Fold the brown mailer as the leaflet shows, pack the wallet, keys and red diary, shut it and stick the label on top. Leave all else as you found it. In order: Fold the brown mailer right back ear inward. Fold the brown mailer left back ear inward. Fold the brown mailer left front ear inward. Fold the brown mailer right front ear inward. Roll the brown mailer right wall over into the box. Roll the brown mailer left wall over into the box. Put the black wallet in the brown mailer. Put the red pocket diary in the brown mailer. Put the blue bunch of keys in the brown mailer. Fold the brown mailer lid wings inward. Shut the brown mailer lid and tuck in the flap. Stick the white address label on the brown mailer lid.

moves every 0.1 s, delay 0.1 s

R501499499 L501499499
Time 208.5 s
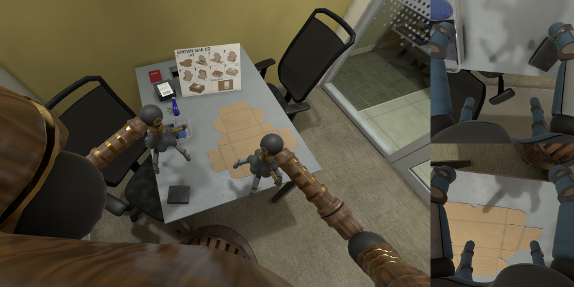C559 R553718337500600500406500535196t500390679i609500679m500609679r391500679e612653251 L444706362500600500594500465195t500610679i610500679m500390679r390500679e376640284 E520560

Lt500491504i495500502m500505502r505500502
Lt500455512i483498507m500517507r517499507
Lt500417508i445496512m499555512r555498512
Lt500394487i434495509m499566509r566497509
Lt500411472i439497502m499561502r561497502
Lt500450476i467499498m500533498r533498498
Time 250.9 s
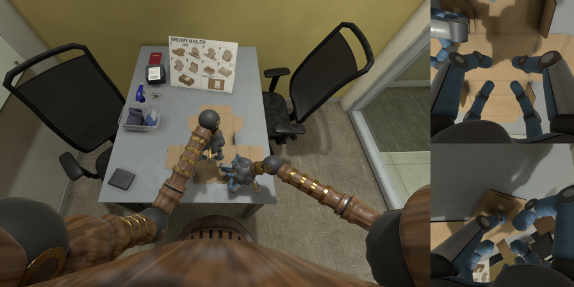C562 R519739334440579514423438517016t500499678i535500632m500534632r466500632e629645256 L497718357500600500429500430055t500538679i537500679m500463679r463500678e448667266 E501562

R529461499t500482507e527478493 L499541509
R535467497500499500500t500504499e529474490 L499540509
R536485487501497504500t500520494e529472487 L499531505
R533504476501495508500t500520493e525474484 L499521501
R524520470501494511500t500518493e515485483 L499514499
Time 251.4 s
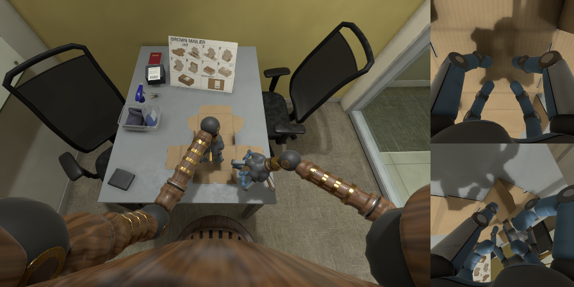C562 R533725331439578513423438516035t500480687i535500632m500534632r466500632e642633250 L497737361500600499429499430055t500538679i537500679m500463679r463500678e449666269 E501562

R515528469501494511500t500512494e502498483 L499511499
R500527473501495510500e491510485 L498510499m500499501r500500501
R485522480501496508500e484517490 Lt500499501i500499501
R470515490501497505500e483519501 Lm500498502r499500502
R462507500 Lt500499502i500498502
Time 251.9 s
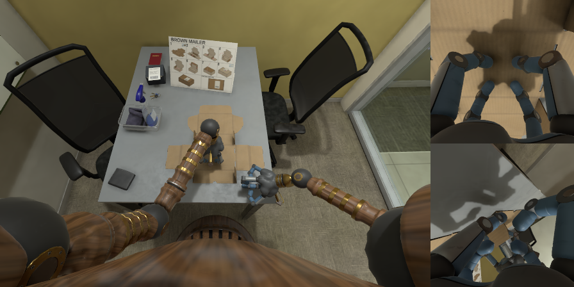C562 R537737318425565508435424507015t500500679i535500632m500534632r466500632e642634243 L496740362500600500429500430055t500537678i537500678m500463678r463500678e448666270 E501562

R470501503 Lm500497502r498501502
R487499501 Lm500497502
R498499500
hold
hold
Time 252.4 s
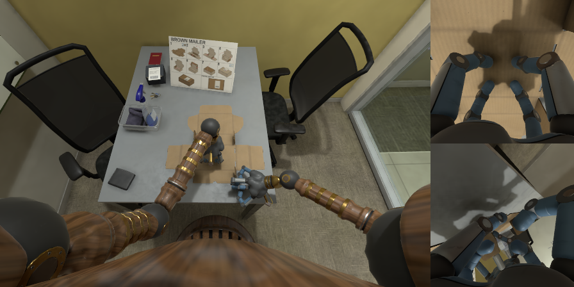C562 R526738318424564508436423506015t500500679i535500632m500534632r466500632e637638246 L497740362500600499429499430054t500537680i537500680m500463679r463500679e449666271 E501562

hold
hold
R499500500
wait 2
R499499510
R498497519500501500500
R497488519
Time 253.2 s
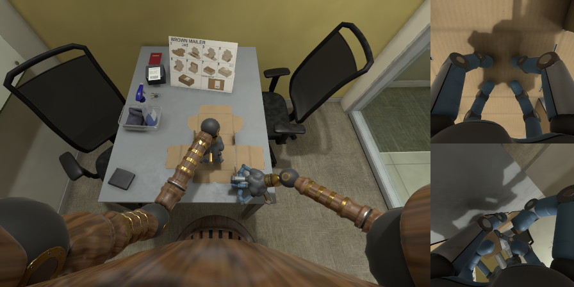C562 R526738321424564508436423506015t500500679i535500632m500534632r466500632e637639248 L497740362500600499429499430054t500537680i537500680m500463679r463500679e449666271 E501562

R498479517
R499475518
R499476520t500501500
R499480524 Lt500502498i502501499m501500499r499500499
R499484526t500502499 Lt500504498i503504499m503500499
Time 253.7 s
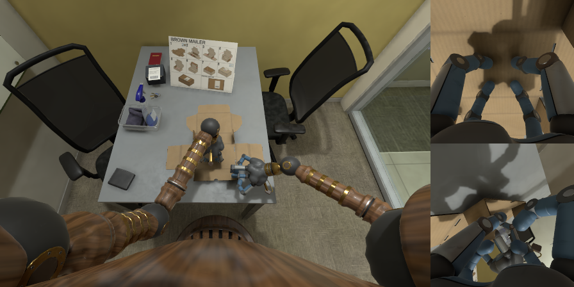C562 R525728331424564508436424507016t500499679i535500632m500534632r466500632e639637253 L497740363500600500429500430053t500535680i536498679m499463679r463500680e449666271 E501562

R499488528 Lt500505498i504505499m504500499r499500498
R499492530 L498509495499501500500t500505499i505506500m505500499
R499497530t500498501 Lt500504502i505506502m505499501r499498501
R499502530t500497502 Lt500502504i504505503m505498503r499498503
R499507529t500496502
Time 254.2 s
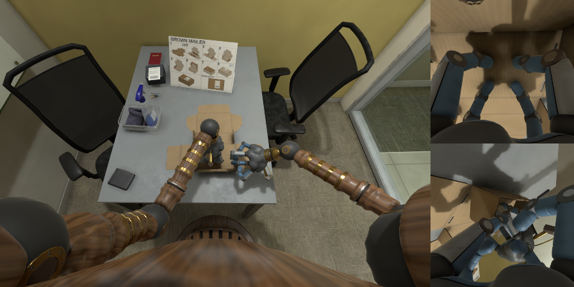C562 R525723346424564508436423507012t500503677i535500632m500534632r466500632e637637262 L497740363500600501429501430055t500538677i538502677m501463677r463500677e449666269 E501562

R499509527t500495503 Lt500499502i499497502m498499502r500500502
R499507517t500494503 Lt500499502i498493502r499500502
Li497491502m497499501r498501501
R500502500t500494503 Li497489502m497499501
Lt500502501i499491501r498503501
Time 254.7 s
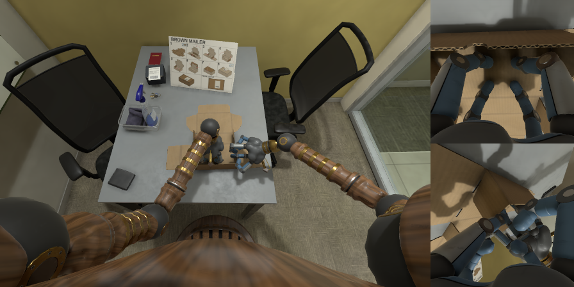C562 R525726355424564508436423507013t500502678i535500632m500534632r466500632e632640269 L497740362500600500428500431053t500535679i536500679m500462679r463499679e449666270 E501562

Rt500494504 L499511497t500504500i502492500m498500500r498504500
Rt500493504
R499498499 Lt500502500i504505500m501500500r501501500
R500484500500498500500t500493503 Lt500502500i508510500m502499500r502500500
R502473505500497500500 Lt500502501i510513501m503499501
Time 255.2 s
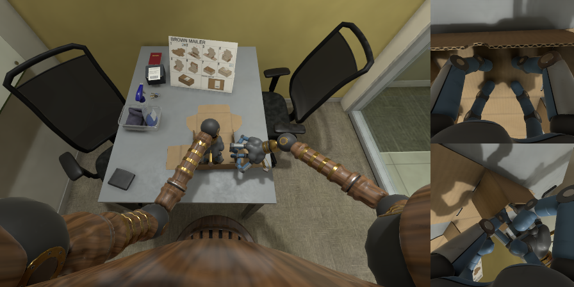C562 R525724355424564508436423507017t500498680i535500632m500534632r466500632e632640269 L497740362500600500428500430054t500537678i534497678m499463679r462500679e449666270 E501562

R507479521500496500500t500497501e503489522 Lt500503501i512512500m503498501r503499501
R512491538500496500500t500503499e493493533 Lt500503502i510507502m503498502
R513500547500496500500t500505498e485497538 Li506500503m503497502
R514504548500497500500e481498539 Lt500503503i498491503
R514505548500497500500t500502498e479496540 Lt500501500i494491501m499499500r499500500
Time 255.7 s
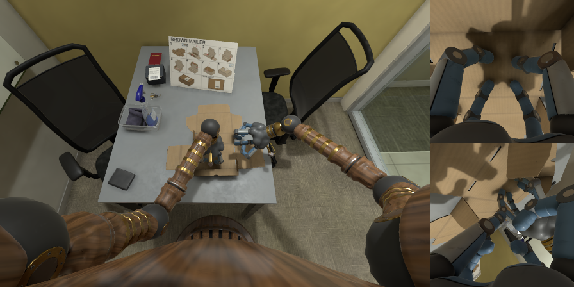C562 R531718372423564502436423502017t500498680i535500632m500534632r466500632e631635282 L497740362500600501429500430054t500537679i542508678m501463679r464500679e449666269 E501562

R514506548500498500500t500501499e476494542 Li491487500m498499500r498500499
R512511547501498500500e472494543 Li491487500r497501499
R510517544501499499500e466494543 Lt500502500i491487500r498502500
R505522535e463496538 Lt500503501i497490501m499500501r498502501
R502525528e460498534 Lt500503502i504494502m500500502r499502502
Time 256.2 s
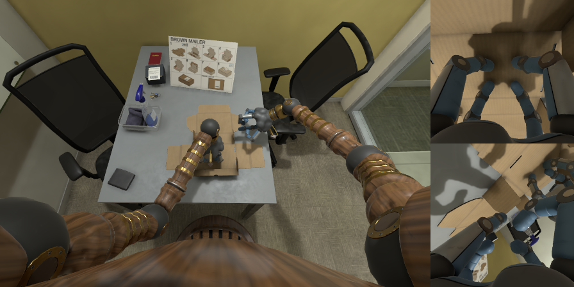C562 R538724396423563498437423499015t500500679i535500632m500534632r466500632e617633305 L497740362500600500428500431055t500537678i530495678m499463678r462500678e449666269 E501562

R499524521 Lt500502503i512501503r500501503
R496519515 Lt500500501i509508501m501499501r500499501
R494516511501500499500 Li509513500r500499501
R493515510 Li509513499m501498500r500499500
R487513508 Li510512500
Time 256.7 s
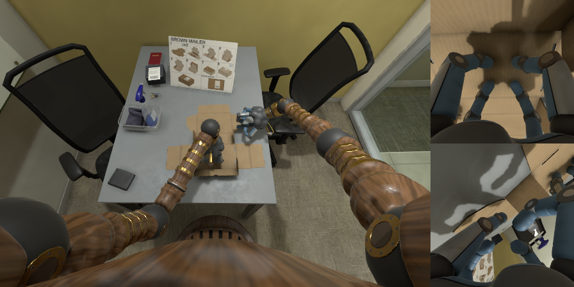C562 R537735406423563498437423499015t500500679i535500632m500534632r466500632e596631320 L497740362500600500429500430054t500537679i537502678m500463679r463500679e449666269 E501562

R474508502 Li507505501m501498501
R467503498 Lt500501502i502496503r499500501
R479500497 Li494487502m501498502
R494499498 Lt500501500i495491501m500500501r500501500
Lt500503500i491487500m500502500r500502500
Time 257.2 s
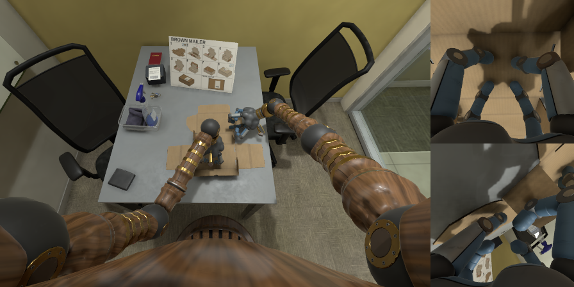C562 R527739407423564498436423499015t500500679i535500632m500534632r466500632e585632324 L497740362500600500428500430054t500535679i540504679m500462679r463499679e449666269 E501562

R499499499 Lt500504500i492487499r500503500
Lt500504501i494488500m501502501r500502501
Lt500504502i499494502r499502502
R499498497 Li507504503m501500502
Lt500502503i513513503m501498502r499500503
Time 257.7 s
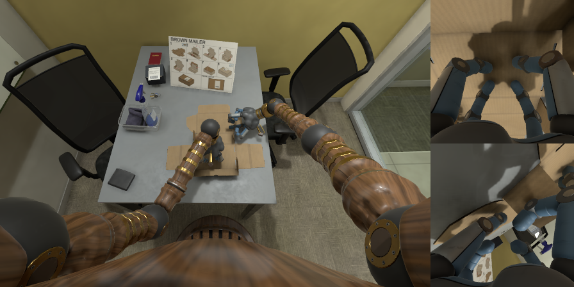C562 R526739407423564499436423499015t500500679i535500632m500534632r466500632e585632324 L497740362500600501428501430054t500538678i530491678m500464679r463501679e449666269 E501562

Lt500499501i507509501m500498500r500499500
Li509512499m500497499r499498499
Lt500499500i509510499m500496499r498498499
Lt500500499i509508499
R500498491 Lt500502500i505500501r498500500
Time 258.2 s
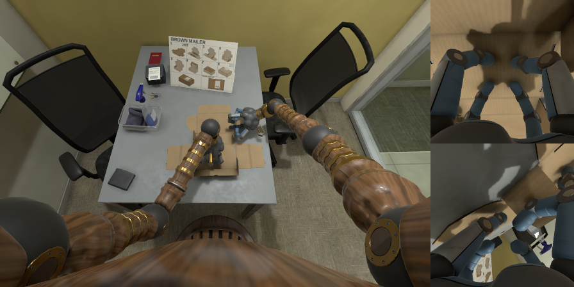C562 R526738407423564499436423499015t500500679i535500632m500534632r466500632e586632323 L497740362499600500429499430054t500535678i541507678m500461678r463499678e449666269 E501562

R501498481500501499500e532508480 Lt500503501i500492503m500500502r498501501
R501490478e540507476 Lt500504503i492487502m500502503r498502503
R500479480e538503478 Lt500502502m500502502r500502502
R500476483498503501500e534502479 Lt500502502i492487501m501502502r501502502
R499479483496507501500e531502477 Li495490501m501500502r500501502
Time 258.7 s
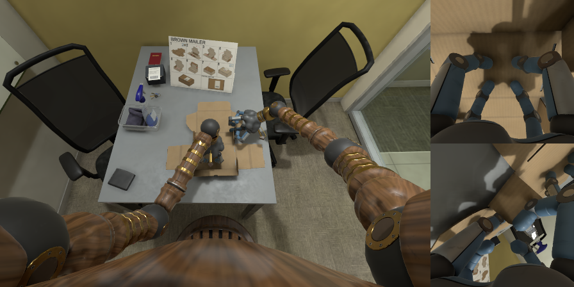C562 R527733399424565500435424500016t500499679i535500632m500534632r466500632e603635313 L497740362500600500428500430054t500537679i535498679m500464679r463500679e449666269 E501562

R499484483494511501500 Li499495501
R499488484493515501500t500501499 Li505502501m500497501r498500501
R499491485493517501500 Li509510500m499495500r497499500
R498493486493517501500 Lt500499499i506508500m499498499r499499499
R498495486493517502500t500499501e517502477 Li508510499m498497499r498499499
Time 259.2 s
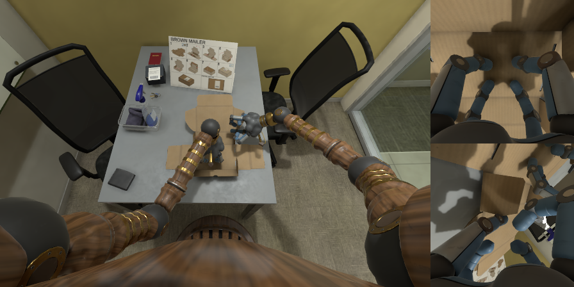C562 R527725392425565513439424524012t500503677i535500632m500534632r466500632e618637298 L497740362499600500428500430054t500537679i535498679m501464679r464500679e449666269 E501562

R499497485494517502500e517501477 Li507508500m497497500r497500500
R500498484496517501500t500497502e518500476 Li508507501m496496502r496500501
R500498482498517500500t500494504 Lt500501501i505502503m495497503r496501502
R500500478502513498500t500492505 Lt500501502i500496503m495500503r496501503
R499503472507507496500t500491505 Lt500501503i495490502m494501503r498502503
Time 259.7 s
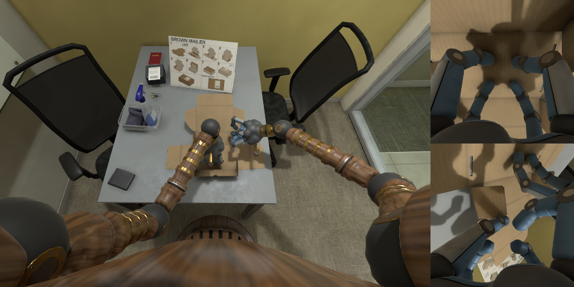C562 R527723385431564533452425547009t500506675i535500632m500534632r466500632e629636284 L497740362500600500428499430054t500537678i540506678m501463678r463500678e449666270 E501562

R499507468509504495500t500493504 Lt500500501i498494501m500499501r500500501
R499511468509503494500t500491505 Li497491500m500498500
R499511476506502495500t500489506 Lt500501499m500496500
R499508489t500487507 Lt500501499i500495500m501495500r499500500
R500506498500500498500t500486507 Lt500502499i501497500
